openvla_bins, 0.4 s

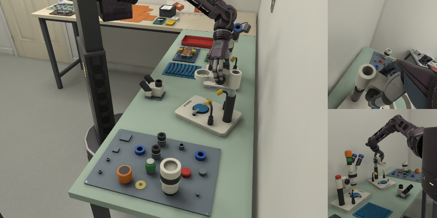R 213 -128 925, 21 86 46, -54 49 -68, 66, tips 13 0 105, 20 79 105, 5 79 105, -8 36 47, -19 35 42. Base. Camera 651, 0 -81 -59

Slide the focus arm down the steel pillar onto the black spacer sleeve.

128 135 133 128 128 128 162 128 128 128 128 128 128 128 128 128 128 128 128 128 128 128 128 128 128
